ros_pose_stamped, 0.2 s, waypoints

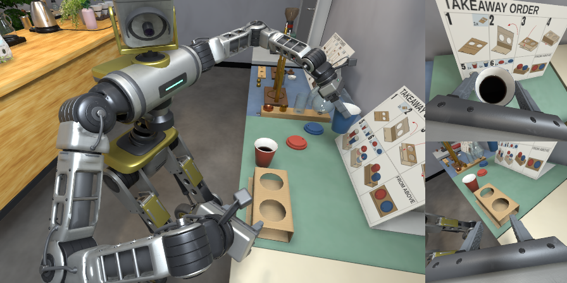R 416 -164 166, 12 80 -59, 99 -15 0, 58. L 554 386 206, 74 -2 -67, -3 -100 0, 78. Base. Camera 504 -451 612, -40 67 -62, 86 51 0
right_pose: {position: {x: 0.4162, y: -0.1641, z: 0.1655}, orientation: {x: -0.675, y: -0.581, z: -0.343, w: 0.298}}
right_gripper: {position: 0.0581}
left_pose: {position: {x: 0.5537, y: 0.3856, z: 0.2058}, orientation: {x: 0.913, y: -0.015, z: 0.407, w: 0.005}}
left_gripper: {position: 0.0777}
base: {forward: 0.0000, left: 0.0000, turn_left: 0.000}

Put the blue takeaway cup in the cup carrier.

right_pose: {position: {x: 0.4161, y: -0.1642, z: 0.1657}, orientation: {x: -0.675, y: -0.581, z: -0.343, w: 0.298}}
left_pose: {position: {x: 0.5408, y: 0.3297, z: 0.2049}, orientation: {x: 0.913, y: -0.039, z: 0.406, w: 0.016}}
left_gripper: {position: 0.0749}
base: {forward: -0.0002, left: 0.0001, turn_left: 0.000}
